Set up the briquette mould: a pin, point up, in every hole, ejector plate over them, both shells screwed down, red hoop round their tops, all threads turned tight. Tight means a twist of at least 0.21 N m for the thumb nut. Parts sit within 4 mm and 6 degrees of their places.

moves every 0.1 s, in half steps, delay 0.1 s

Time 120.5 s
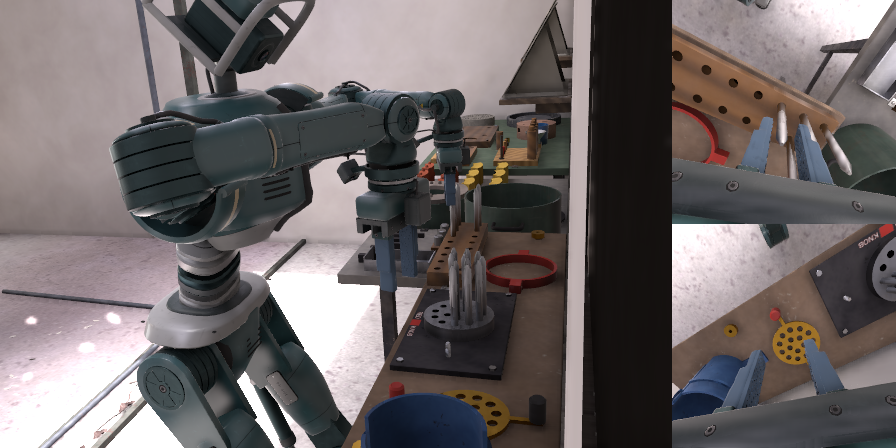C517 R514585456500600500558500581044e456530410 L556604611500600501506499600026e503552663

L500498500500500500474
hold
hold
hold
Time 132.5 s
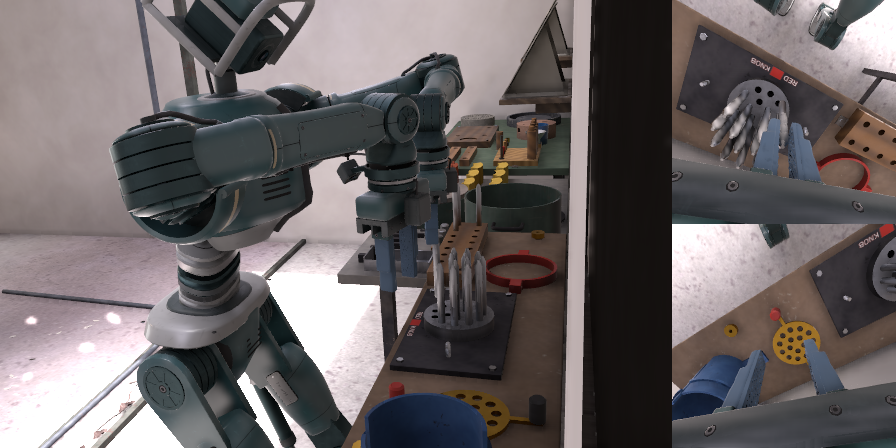C517 R514585456500600500559500581044e456530410 L534594515499600501505499600011e550534587

L516508461
L511504484
hold
hold
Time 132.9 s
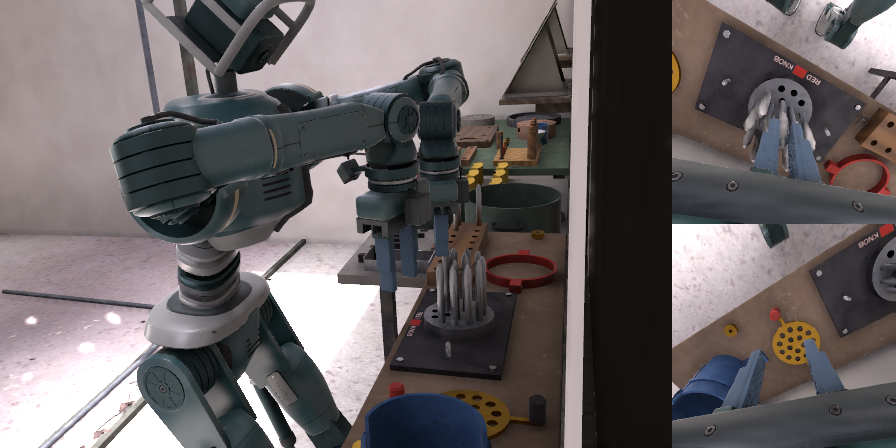C517 R514585456500600500558500581044e456530410 L536595510499600501505499600011e550535583

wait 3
L498502500
L496504500
L496508500
L498510500
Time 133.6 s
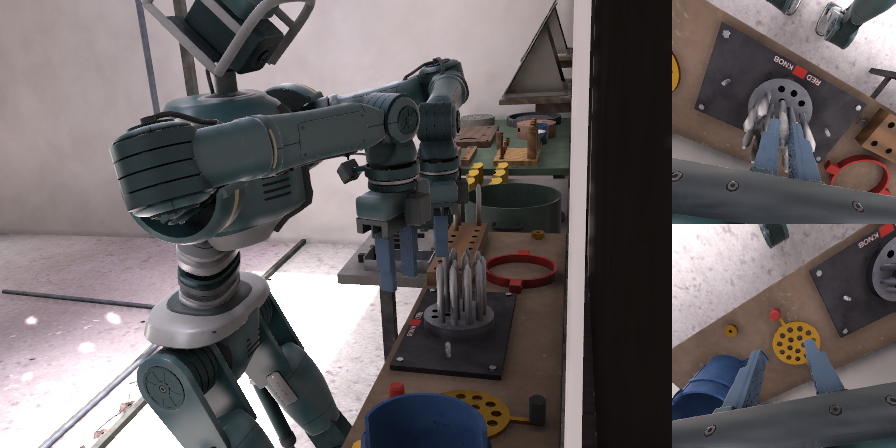C517 R514585456500600500558500581044e456530410 L536596510499600501505499600011e550535583

L500510500
L500510500
L500510500
L500512500
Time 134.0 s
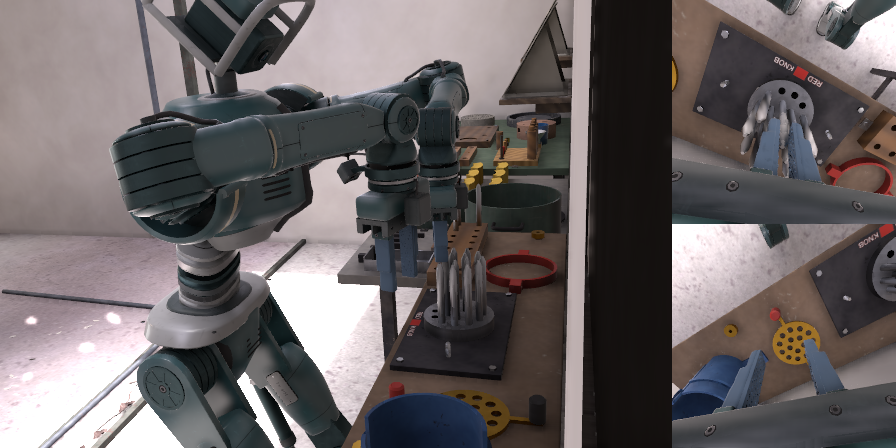C517 R514585456500600500559500581044e456530410 L536598510499600501505499600011e550537583

L500512500
L500510500
L500510500
L500510502
